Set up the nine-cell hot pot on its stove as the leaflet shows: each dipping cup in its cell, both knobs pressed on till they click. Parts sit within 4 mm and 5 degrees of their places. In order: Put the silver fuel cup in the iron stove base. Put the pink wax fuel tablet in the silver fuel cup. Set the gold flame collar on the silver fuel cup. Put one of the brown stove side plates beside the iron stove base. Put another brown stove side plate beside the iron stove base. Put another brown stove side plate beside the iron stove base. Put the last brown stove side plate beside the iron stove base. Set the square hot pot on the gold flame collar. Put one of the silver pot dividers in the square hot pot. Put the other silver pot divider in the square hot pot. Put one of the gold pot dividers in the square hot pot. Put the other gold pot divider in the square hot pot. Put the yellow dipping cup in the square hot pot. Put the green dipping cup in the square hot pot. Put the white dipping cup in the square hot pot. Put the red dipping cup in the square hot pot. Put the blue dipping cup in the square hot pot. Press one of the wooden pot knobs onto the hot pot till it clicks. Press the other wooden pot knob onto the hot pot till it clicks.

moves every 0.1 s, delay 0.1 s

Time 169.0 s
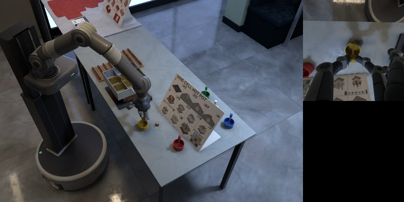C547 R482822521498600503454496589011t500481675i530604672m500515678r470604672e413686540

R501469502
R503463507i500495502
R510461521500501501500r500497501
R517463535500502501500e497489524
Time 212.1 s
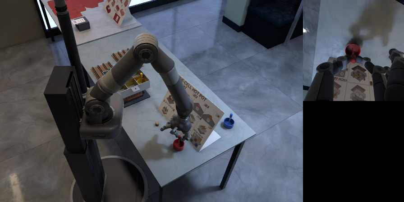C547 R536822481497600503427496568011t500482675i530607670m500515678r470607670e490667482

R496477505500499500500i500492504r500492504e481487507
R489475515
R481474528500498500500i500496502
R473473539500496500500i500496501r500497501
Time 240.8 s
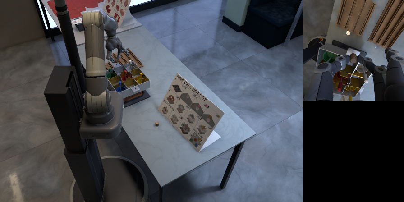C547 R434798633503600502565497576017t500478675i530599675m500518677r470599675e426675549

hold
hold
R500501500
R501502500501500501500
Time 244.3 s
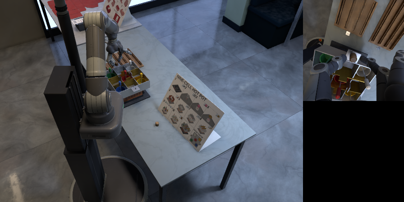C547 R435802633502600503565496576039t500468676i530621661m500530678r470622659e427676550

R500463499
R500458498
R502458496500499500500
R509464487499496500500
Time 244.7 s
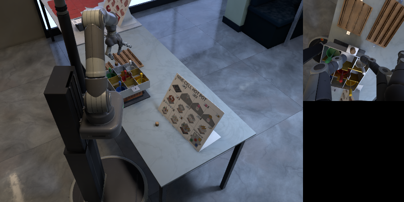C547 R435786633502600504564496576040t500468676i530624657m500530678r470624657e427670544

R519475472499491500500
R527487459499487500500
R531496451500485500500r500500499
R533504449500485500500
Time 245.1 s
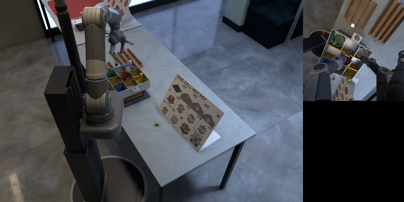C547 R444776619501600504552496585040t500468676i530625657m500530678r470624657e431661532

R533509449499485500500r500501499e509486470
R533511449499484500500
R533511449499484499500
R534511449499485499500
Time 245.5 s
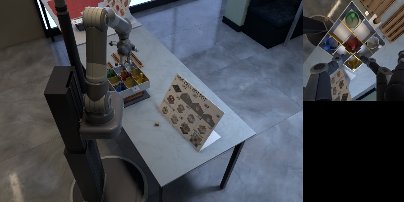C547 R458780597500600505530495595040t500468676i530625657m500530678r470625656e436654518

R533512450499485500500
R533512450499484500500
R533512449499484499500
R533512449499485499500
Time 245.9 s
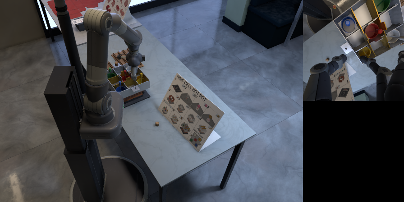C547 R473785574499600504506496600040t500468676i530625657m500530678r470625657e440650507

R533512450499485499500
R533512450499484500500
R533513450499484500500
R533516450499485499500
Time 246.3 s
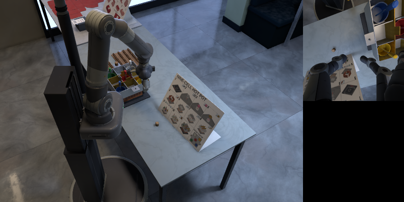C547 R487790552499600504482496598040t500468676i530625657m500530678r470625657e443649500

R532520451499485499500
R530526455500486499500
R527535459500487499500e532510513
R520544469499490499500
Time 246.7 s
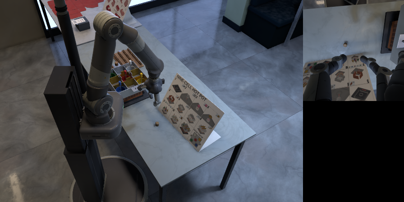C547 R501801532498600504461495592040t500468676i530625657m500530678r470625657e451650499

R512551482499494499500
R506554493
R502553498
R500545500
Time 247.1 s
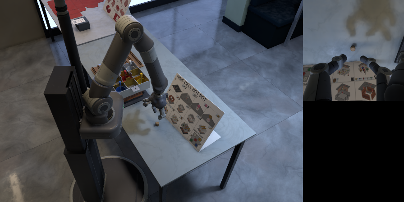C547 R506823524497600503454496589040t500468676i530625657m500530678r470625657e472660507

R499532501500500499500
R499518502
R499507502
hold
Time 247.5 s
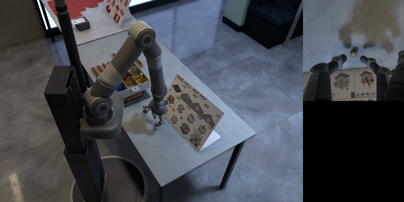C547 R505836524498600503454497589040t500468676i530625657m500530678r470625657e486670512

hold
hold
R500507500
R500514500
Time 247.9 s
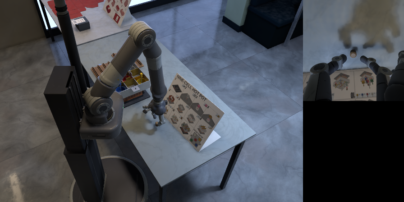C547 R505836525498600503454496589040t500468676i530625657m500530678r470625657e486670512

R500517500
R499515501
R499509500
R500503500
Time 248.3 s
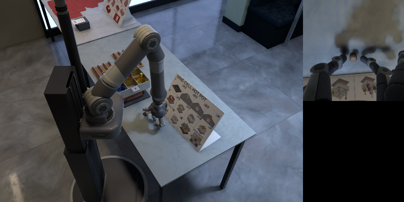C547 R505843525498600503454496589040t500468676i530625657m500530678r470625657e491676513

R500500500
hold
Rt500504500m500496500
Rt500512500m500488500
Rm500488500
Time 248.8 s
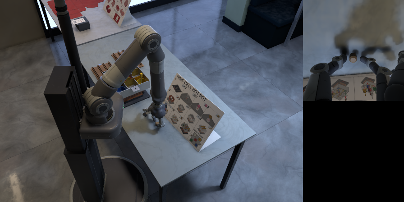C547 R505843525498600503454496589036t500469676i530625657m500529678r470625657e492676513

Rt500502499m500496499
Rt500511496i500495504m500484494r500495504
Rt500520491i500493506m500469485r500493506
Rt500528488i500492506m500461479r500493506
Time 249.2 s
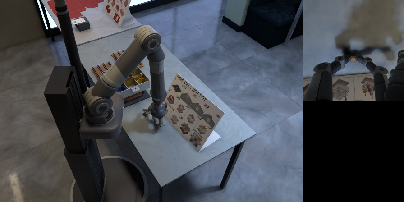C547 R505843525498600503454496589019t500477675i530622659m500519677r470622659e492676513

Ri500492506r500492506
Ri500492506r500492506
Ri500492505r500492506
Ri500492505r500492505
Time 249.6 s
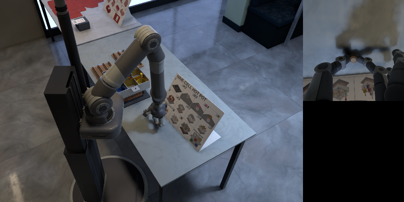C547 R505843525498600503454496589017t500479675i530613666m500519677r470613666e492676513

R500498500i500492505r500492505
R500489500i500492505r500492505
R499479500i500492504r500492505
R498471501500501500500i500492504r500494503
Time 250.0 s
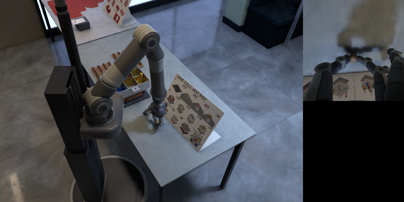C547 R505840525498600503454496589017t500479675i530603672m500519677r470604672e490675513

R496467505500505500500i500493503r500497501
R490464514500514500500
R482464524500522501500r500497501
R478467529500526501500e454480506
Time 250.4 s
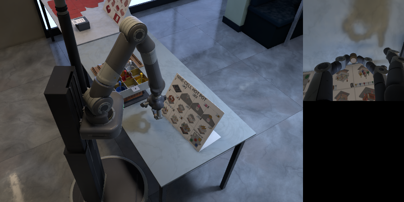C547 R502825529499600504468496595017t500479675i530595676m500519677r470599675e476663511

R477472529500528501500r500496502e461484501
R479475528500528500500e466487498
R479477528500528500500e468489498
R478477529500528501500
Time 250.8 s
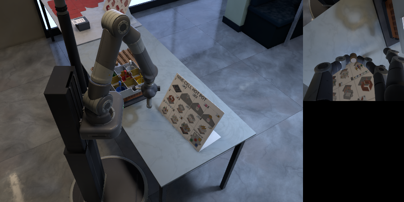C547 R492812542501600504509496599017t500479675i530595676m500519677r470595676e458656512

R477476530500529501500
R477476530500530501500
R476476530500530500500
R476477531500530500500
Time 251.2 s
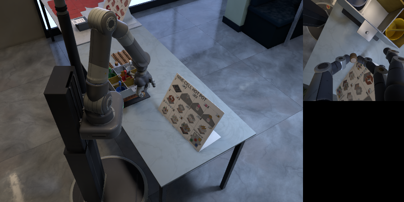C547 R482802555502600503551496586017t500479675i530595676m500519677r470594677e444652511

R476479531500530501500
R479485528500527501500
R484493522500521500500
R490504513500514500500
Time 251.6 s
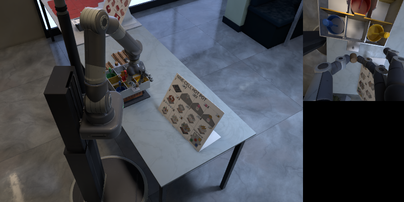C547 R473794567503600502582496557017t500479675i530595676m500519677r470594677e436651510

R496515505
R499516501
R501509500
R500502499
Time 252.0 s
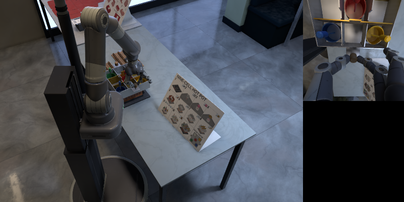C547 R471799570503600501587497550017t500479675i530595676m500519677r470594677e435653516

hold
hold
R500501500
R500502499
R499506499
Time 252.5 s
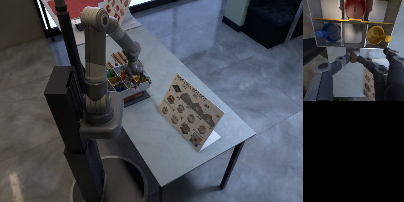C547 R471799570503600501587496550017t500479675i530595676m500519677r470594677e435653517

R499509500
R500510500
R500510500
R499509500
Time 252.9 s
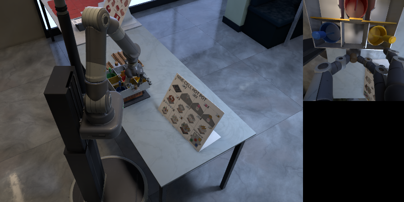C547 R471803570503600501587497550017t500479675i530595676m500519677r470594677e436654520

R499509501
R499512502
R498513503
R498512503
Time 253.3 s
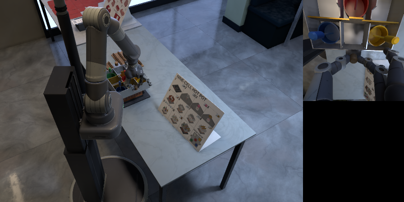C547 R471805570503600502587496550016t500479674i530595676m500519676r470594677e436655521

R499510503
R500507501
R501503499
R501499498500500499500
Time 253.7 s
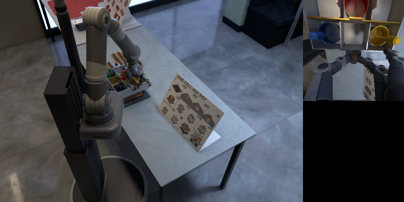C547 R470805570503600501587497550016t500480674i530595676m500519676r470594677e436655522

R501496498
R501496498
R500496499
hold
